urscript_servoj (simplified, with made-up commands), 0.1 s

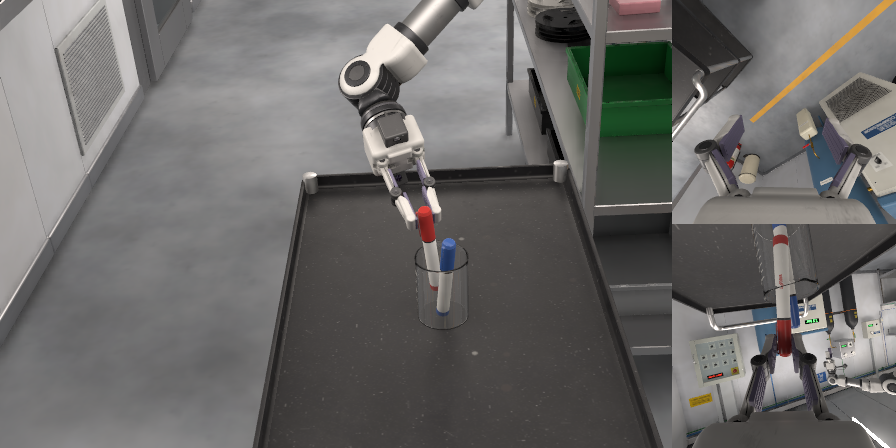R joints 129 53 72 32 -68 -114, 594 -475 1009, 38 80 -46, -86 49 14, 19. L joints 134 0 51 0 -83 0, 680 247 1177, 0 0 -100, 0 100 0, 96. Torso joints 653. Camera 1316 248 1613, -54 -67 -51, -74 66 -8
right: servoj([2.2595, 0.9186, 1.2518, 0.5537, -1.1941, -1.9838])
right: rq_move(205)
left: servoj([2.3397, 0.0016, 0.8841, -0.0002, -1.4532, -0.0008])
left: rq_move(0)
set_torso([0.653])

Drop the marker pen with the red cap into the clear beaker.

right: servoj([2.2157, 0.9216, 1.2475, 0.5757, -1.1904, -2.0262])
right: rq_move(253)
left: servoj([2.3389, 0.0016, 0.8829, -0.0001, -1.4542, -0.0008])
